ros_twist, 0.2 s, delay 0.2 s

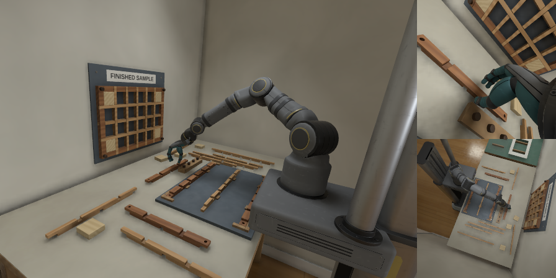R 615 -120 857, 0 1 -100, 100 -2 0, 32, tips 13 17 104, 20 62 106, 5 61 105. Base. Camera 101 663 1236, 39 -88 -27, -90 -43 9

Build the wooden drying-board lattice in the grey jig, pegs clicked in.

twist: {linear: {x: 0.001, y: 0.002, z: -0.003}, angular: {x: 0.00, y: 0.00, z: 0.00}}
gripper: {position: 0.032}
thumb: {thumb_x: 0.000, thumb_y: 0.000, thumb_z: 0.000}
index: {index_x: 0.000, index_y: 0.000, index_z: 0.000}
middle: {middle_x: 0.000, middle_y: 0.000, middle_z: 0.000}
cmd_vel: {linear: {x: 0.000, y: 0.000}, angular: {z: 0.00}}
